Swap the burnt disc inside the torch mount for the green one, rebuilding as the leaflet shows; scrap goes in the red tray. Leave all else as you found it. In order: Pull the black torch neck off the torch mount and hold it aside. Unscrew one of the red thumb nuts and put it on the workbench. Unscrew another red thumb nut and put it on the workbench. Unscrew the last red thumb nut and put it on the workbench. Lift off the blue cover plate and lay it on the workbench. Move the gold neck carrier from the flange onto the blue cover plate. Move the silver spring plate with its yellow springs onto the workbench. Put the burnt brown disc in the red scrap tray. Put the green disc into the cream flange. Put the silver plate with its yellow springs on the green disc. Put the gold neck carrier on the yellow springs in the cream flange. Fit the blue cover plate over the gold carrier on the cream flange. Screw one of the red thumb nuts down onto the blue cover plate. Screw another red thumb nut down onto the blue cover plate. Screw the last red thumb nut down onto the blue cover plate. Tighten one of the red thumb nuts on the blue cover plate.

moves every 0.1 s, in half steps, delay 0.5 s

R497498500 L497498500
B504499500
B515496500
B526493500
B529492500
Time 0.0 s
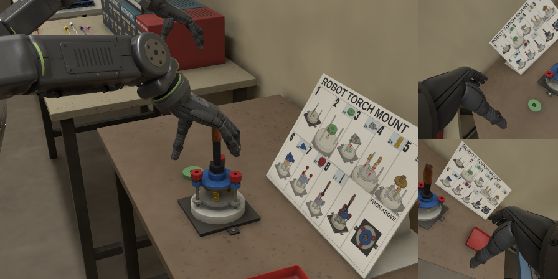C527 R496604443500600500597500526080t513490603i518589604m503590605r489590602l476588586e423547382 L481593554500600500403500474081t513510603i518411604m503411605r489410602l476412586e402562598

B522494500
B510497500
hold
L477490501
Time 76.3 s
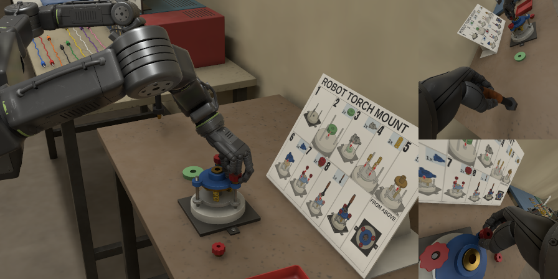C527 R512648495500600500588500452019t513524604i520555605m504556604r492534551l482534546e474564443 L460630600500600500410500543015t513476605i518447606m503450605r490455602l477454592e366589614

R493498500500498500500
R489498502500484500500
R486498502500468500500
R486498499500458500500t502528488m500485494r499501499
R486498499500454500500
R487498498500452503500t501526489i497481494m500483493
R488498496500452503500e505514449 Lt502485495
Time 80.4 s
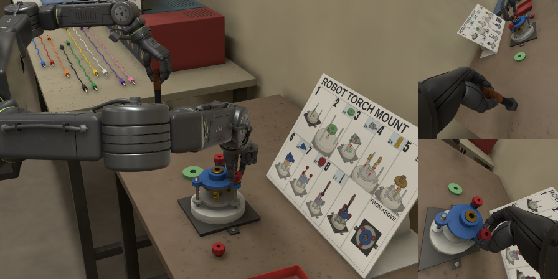C527 R512647494500600500535500594025t514521605i521558605m505560605r491536547l482535543e473579409 L460630600500600500410500543015t513476605i518447606m503450605r490455602l477454592e366589614

Rr500500502l501500501
Rl501500501
Rr500500502
R498502499r500500502l500500501
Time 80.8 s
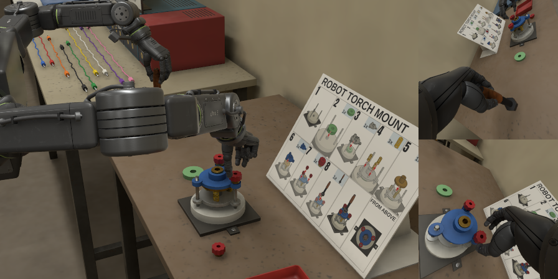C527 R512643494500600500549500587042t513512604i520566605m505567605r491534550l482534546e472574409 L460630600500600500410500543015t513476605i518447606m503450605r490455602l477454592e366589614

R495514506l500500501
R497526515
R504526515
R515518511
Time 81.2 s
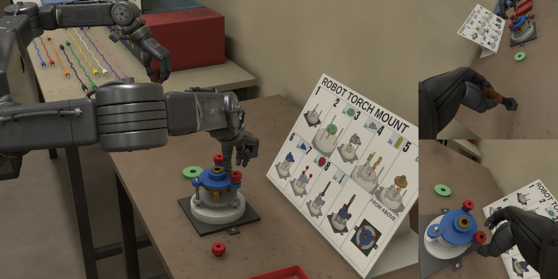C527 R512642494500600500550500586042t513511604i520566605m505567605r492534554l482533549e472573410 L460630600500600500410500543015t513476605i518447606m503450605r490455602l477454592e366590614

R523508502
R527502497t499503500
R529498501t499506500
R527498510t498508500
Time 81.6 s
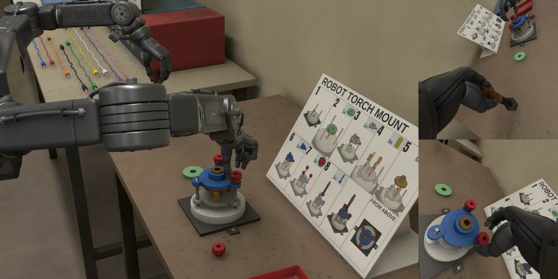C527 R512646496499600499550501587042t513511604i520566605m505567605r492534555l482533550e473573411 L460629600500600500410500543015t513476605i518447606m503450605r490455602l477454592e366590614

R519498521t499509500
R509498529t500510500e507500530
R493498530t502508500e506494529
R483498527t504506500e503490522
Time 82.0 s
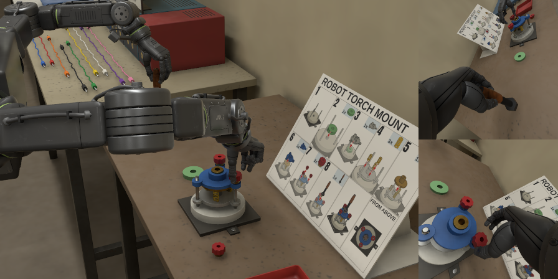C527 R516647497499600499550501586047t514506604i520566605m505567605r492534555l482533550e474576414 L460629599500600500410500543015t513476605i518447606m503450605r490455602l477454592e366590614

R473498517t504502500
R467498508t505498501
R466500495t505495501
R469500485t505492501
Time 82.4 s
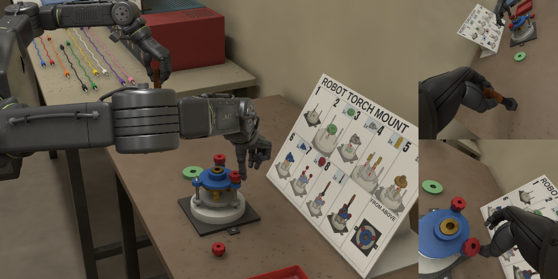C527 R519647501499600500550501587040t509513604i520566605m505567605r492534555l482533550e475577417 L460630599500600500410500543015t513476605i518447606m503450605r490455602l477454592e366590614

R477500473t504490501
R488500466t501489501
R502500464t498489500
R514500468t496491500
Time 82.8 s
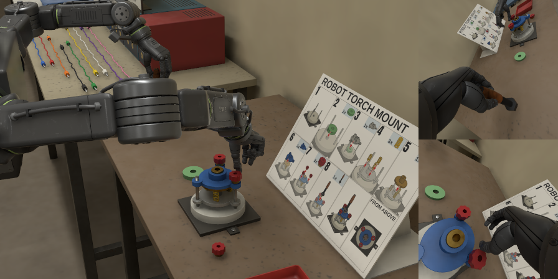C527 R515647504500600499550501587033t511521604i520566605m505567605r492534555l482533550e476575420 L460630600500600500410500543015t513476605i518447606m503450605r490455602l477454592e366589614

R522500477t494494499
R528500486t492497500e502508501
R528498499t493502500e505506514
R525498511t495504500
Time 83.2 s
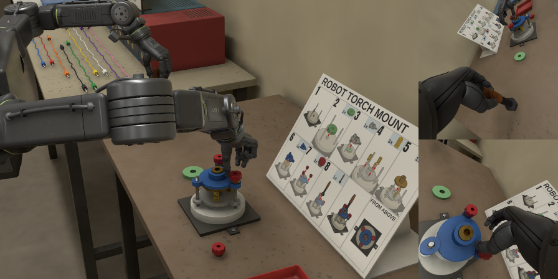C527 R512647501500600500550500586038t518516605i520566605m505567605r492534555l482533550e475574417 L460630600500600500410500543015t513476605i518447606m503450605r490455602l477454592e366589614

R516498519t498506500
R507498525t500506500
R495498526t502506500
R484498525t504506500
